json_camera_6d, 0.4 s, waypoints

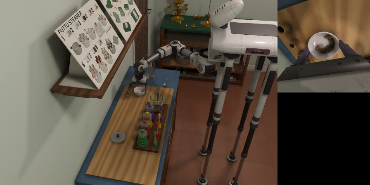R 6 -21 2161, 2 81 59, 97 12 -20, 93. Base. Camera 2113, -2 -80 -60
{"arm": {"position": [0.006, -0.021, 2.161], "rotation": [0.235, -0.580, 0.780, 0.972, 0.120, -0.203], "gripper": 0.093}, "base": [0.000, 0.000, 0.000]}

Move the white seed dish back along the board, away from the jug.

{"arm": {"position": [0.006, -0.021, 2.161], "rotation": [0.235, -0.584, 0.777, 0.972, 0.114, -0.207], "gripper": 0.110}, "base": [0.000, 0.000, 0.000]}
